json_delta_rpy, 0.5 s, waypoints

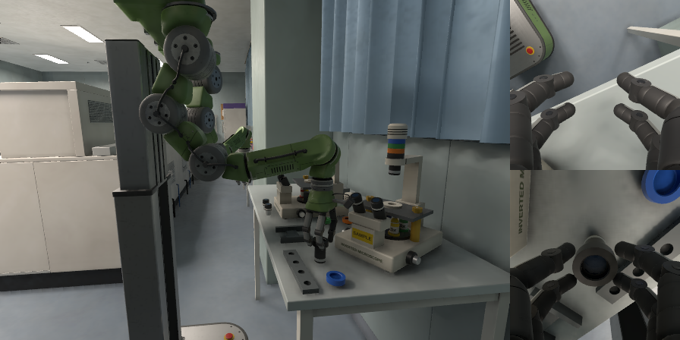R 419 -240 866, 0 0 -100, -70 -71 0, 38, tips 18 -27 147, 18 27 146, -18 27 147, -18 -28 146. L 251 492 883, 0 0 -100, 48 88 0, 42, tips 19 29 146, 18 -29 146, -18 -29 146, -18 29 147. Base. Camera 164 -934 1195, 10 98 -17, 99 -10 -2

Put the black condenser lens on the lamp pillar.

{"right": {"position": {"x": -0.2, "y": 0.0, "z": 0.4}, "grip": 0.26, "thumb": {"thumb_x": 0.0, "thumb_y": 2.9, "thumb_z": 0.2}, "index": {"index_x": 0.0, "index_y": -2.0, "index_z": 0.0}, "middle": {"middle_x": 0.0, "middle_y": -6.0, "middle_z": 0.1}, "ring": {"ring_x": 0.0, "ring_y": 7.5, "ring_z": 0.0}}, "left": {"position": {"x": -0.1, "y": -0.1, "z": 0.1}, "thumb": {"thumb_x": 0.0, "thumb_y": 0.5, "thumb_z": -0.5}, "index": {"index_x": 0.0, "index_y": -0.5, "index_z": 0.0}, "middle": {"middle_x": 0.0, "middle_y": -0.3, "middle_z": 0.1}, "ring": {"ring_x": 0.0, "ring_y": 0.2, "ring_z": -0.5}}, "base": {"forward": -0.4, "left": -0.4, "turn_left": 0.0}}
